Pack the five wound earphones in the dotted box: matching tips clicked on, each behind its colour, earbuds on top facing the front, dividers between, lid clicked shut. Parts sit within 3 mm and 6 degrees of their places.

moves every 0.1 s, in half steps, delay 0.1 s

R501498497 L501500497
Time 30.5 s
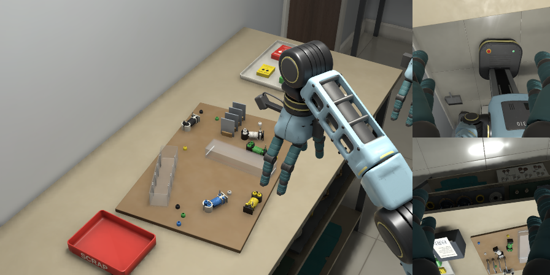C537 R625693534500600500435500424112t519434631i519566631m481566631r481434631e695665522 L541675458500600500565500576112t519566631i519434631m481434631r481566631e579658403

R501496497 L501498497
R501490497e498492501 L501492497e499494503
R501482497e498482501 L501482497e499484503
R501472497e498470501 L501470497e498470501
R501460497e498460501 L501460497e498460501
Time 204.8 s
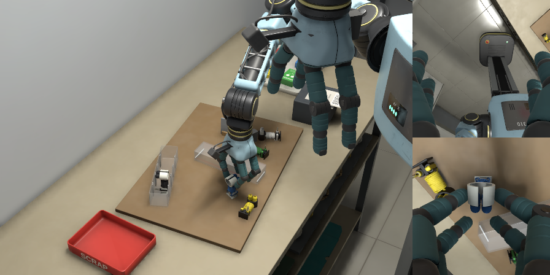C537 R521740525500600500440500580025t519480631i519521631m481518631r481482630e553655587 L531600398500600500469500595112t519566631i519434631m481434631r481566631e598582401

R502456499m500497499
R500440500500498500500
R498430501500494500500
R487436506500478500500
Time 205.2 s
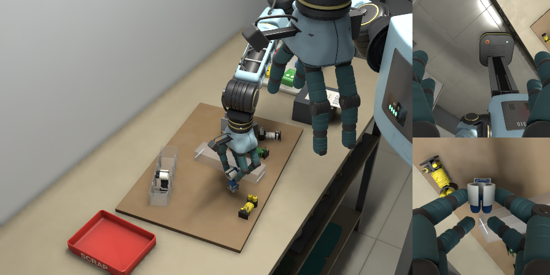C537 R520733525500600500440500580024t519480631i519520631m481515630r481485630e554653588 L531600398500600500469500595112t519566631i519434631m481434631r481566631e598582401

R473448513497460499500
R455468523497436497500
R440482528495418497500
R432492531496406499500
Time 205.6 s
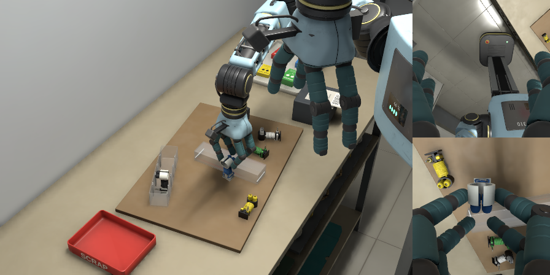C537 R516726527501600498423502564024t519480631i519520631m481515630r481485630e556650590 L531600398500600500469500595112t519566631i519434631m481434631r481566631e598582401

R428498530494402500500e482498489
R425500529492400501500
R425498527492400503500
R424498525491398503500
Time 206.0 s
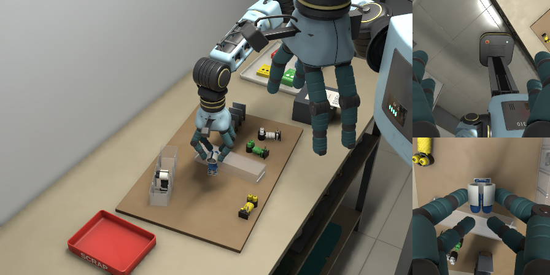C537 R504726532503600495401504516024t519480631i519520631m481515630r481485630e553650588 L531600398500600500469500595112t519566631i519434631m481434631r481566631e598583401

R425498523491398505500
R425500521491398505500
R426498518492398507500
R427498516490398508500
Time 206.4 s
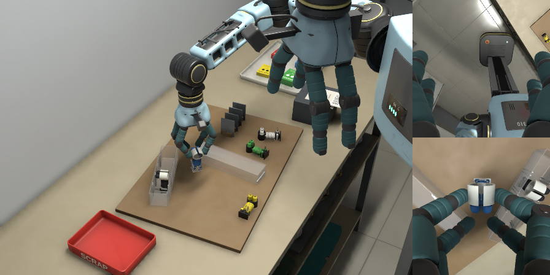C537 R492726536505600492408502462024t519480631i519520631m481515630r481485630e549651585 L531600398500600500469500595112t519566631i519434631m481434631r481566631e598582401

R429498515490398508500
R430498513490398508500
R432500510490400508500e456512451
R437502508491404509500e459508453
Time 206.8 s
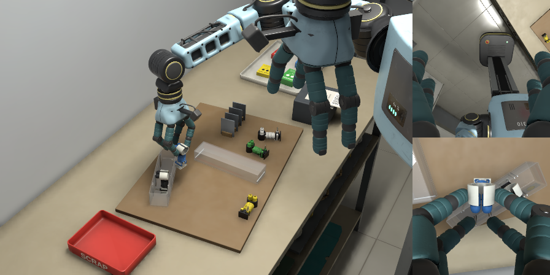C537 R480726538507599490442496419024t519480631i519520631m481515630r481485630e543654580 L531600398500600500469500595112t519566631i519434631m481434631r481566631e598582401

R446504508491412509500
R458506506492432509500
R473508503494454506500
hold
